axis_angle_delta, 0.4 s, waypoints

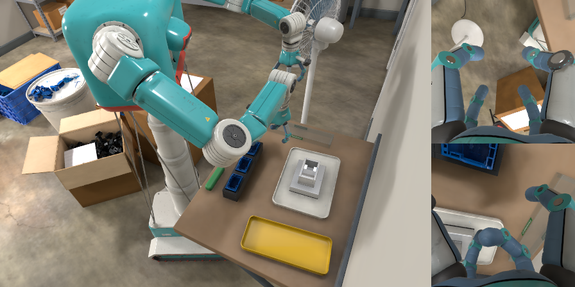R 423 -140 88, -3 6 -100, 80 60 1, 72, tips 0 -102 102, 43 0 124, 0 -17 79, -43 0 124. L 502 120 126, 1 -3 -100, -21 -98 2, 64, tips 0 39 123, 39 0 123, 0 -39 123, -39 0 123. Base. Camera 309 -866 813, -9 69 -72, 99 2 -10

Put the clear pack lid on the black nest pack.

right position: 2.4 2.2 -0.3; rotation: -0.13 -0.14 0.98 34.1; gripper: 7.2; thumb: 0.0 0.1 0.0; index: 0.0 0.0 0.0; middle: 0.0 0.0 0.1; ring: -0.1 0.0 0.0
left position: 0.0 0.0 0.0; gripper: 6.4; index: 0.0 0.0 0.0; middle: 0.0 0.0 0.0; ring: -0.1 0.0 0.0
